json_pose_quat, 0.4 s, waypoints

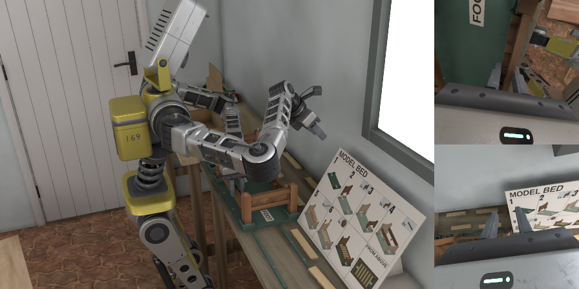R 501 -229 316, 64 5 -77, 9 -100 0, 36. L 271 -66 52, 0 0 -100, -100 1 0, 23. Base. Camera -134 -1393 933, 22 87 -44, 96 -28 -6
{"right": {"position": [0.501, -0.229, 0.316], "rotation": [0.014, -0.940, -0.041, -0.340], "gripper": 0.036}, "left": {"position": [0.271, -0.066, 0.052], "rotation": [0.000, 0.704, -0.710, 0.001], "gripper": 0.023}, "base": [0.000, 0.000, 0.000]}

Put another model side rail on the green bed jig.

{"left": {"position": [0.271, -0.066, 0.054], "rotation": [0.000, 0.705, -0.710, 0.001], "gripper": 0.036}}
